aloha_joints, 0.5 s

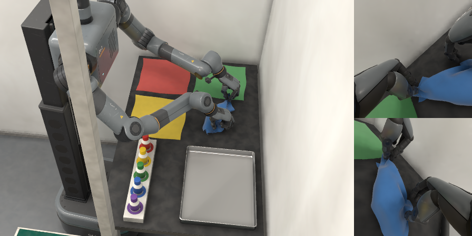R joints 38 10 -61 71 11 -54 48, 594 85 29, 1 0 -100, 92 38 1, 38, tips 17 20 124, 26 74 125, 6 74 125, -13 41 66. L joints 13 30 -25 94 14 -60 32, 608 244 56, 0 -1 -100, -100 0 0, 0, tips 15 -36 124, 24 -50 125, 6 -50 124, -14 -42 56. Torso joints 742. Base. Camera 650 -1233 1492, -13 66 -74, 98 22 2
[0.232, 0.525, -0.438, 1.633, 0.253, -1.039, 0.560, 0.00, 0.015, -0.036, 0.124, 0.024, -0.050, 0.125, 0.006, -0.050, 0.124, -0.014, -0.042, 0.056, 0.672, 0.181, -1.070, 1.247, 0.195, -0.939, 0.846, 0.40, 0.017, 0.020, 0.124, 0.026, 0.074, 0.125, 0.006, 0.074, 0.125, -0.013, 0.041, 0.066, 0.742, 0.000, 0.000, 0.000]

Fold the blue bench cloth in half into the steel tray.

[0.232, 0.525, -0.438, 1.633, 0.253, -1.039, 0.560, 0.00, 0.021, -0.066, 0.111, 0.023, -0.034, 0.118, 0.006, -0.039, 0.117, -0.013, -0.042, 0.057, 0.669, 0.177, -1.073, 1.234, 0.190, -0.927, 0.848, 0.39, 0.017, 0.020, 0.124, 0.026, 0.074, 0.125, 0.006, 0.074, 0.125, -0.013, 0.041, 0.067, 0.742, 0.000, 0.000, 0.000]
